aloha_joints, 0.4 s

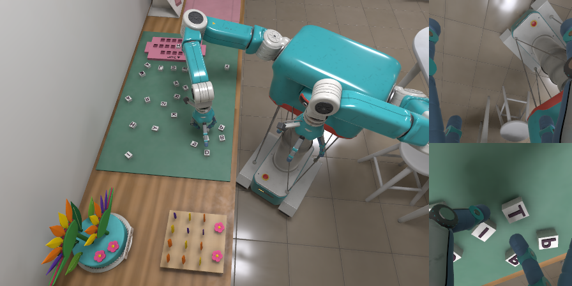R joints 93 81 -89 113 -79 78 97, 434 -333 58, 0 0 -100, -67 74 0, 31, tips 0 -22 123, 96 0 109, 0 22 123, -96 0 109. L joints 124 38 -78 83 -58 97 -16, 418 34 271, 0 0 -100, 0 -100 0, 126, tips 0 73 123, 73 0 123, 0 -73 123, -73 0 123. Torso joints 336. Base. Camera 929 49 983, -42 -28 -86, -58 82 2
[2.162, 0.655, -1.362, 1.448, -1.005, 1.698, -0.276, 1.00, 0.000, 0.073, 0.123, 0.073, 0.000, 0.123, 0.000, -0.073, 0.123, -0.073, 0.000, 0.123, 1.628, 1.415, -1.546, 1.970, -1.377, 1.354, 1.692, 0.25, 0.000, -0.022, 0.123, 0.096, 0.000, 0.109, 0.000, 0.022, 0.123, -0.096, 0.000, 0.109, 0.336, 0.000, 0.000, 0.000]

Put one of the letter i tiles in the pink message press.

[2.162, 0.654, -1.362, 1.448, -1.005, 1.698, -0.276, 1.00, 0.000, 0.073, 0.123, 0.073, 0.000, 0.123, 0.000, -0.073, 0.123, -0.073, 0.000, 0.123, 1.628, 1.302, -1.532, 1.888, -1.384, 1.360, 1.609, 0.25, 0.000, -0.022, 0.123, 0.096, 0.000, 0.109, 0.000, 0.022, 0.123, -0.096, 0.000, 0.109, 0.336, 0.000, 0.000, 0.000]
